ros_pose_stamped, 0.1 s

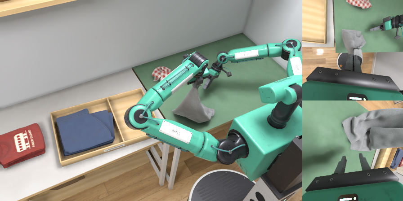R 577 -52 896, -18 51 -84, -36 77 54, 42. L 437 161 1142, 16 -20 -97, -13 -97 18, 2. Base. Camera -319 820 2166, 57 -30 -76, -45 -89 3
right_pose: {position: {x: 0.5773, y: -0.0519, z: 0.8963}, orientation: {x: 0.201, y: -0.939, z: -0.278, w: 0.035}}
right_gripper: {position: 0.0416}
left_pose: {position: {x: 0.4375, y: 0.1612, z: 1.1418}, orientation: {x: 0.990, y: -0.059, z: 0.086, w: 0.096}}
left_gripper: {position: 0.0023}
base: {forward: 0.0000, left: 0.0000, turn_left: 0.000}

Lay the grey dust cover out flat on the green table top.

right_pose: {position: {x: 0.5716, y: -0.0343, z: 0.8841}, orientation: {x: 0.232, y: -0.947, z: -0.221, w: 0.021}}
left_pose: {position: {x: 0.4372, y: 0.1615, z: 1.1420}, orientation: {x: 0.990, y: -0.059, z: 0.086, w: 0.097}}
left_gripper: {position: 0.0024}
base: {forward: 0.0000, left: -0.0002, turn_left: 0.000}
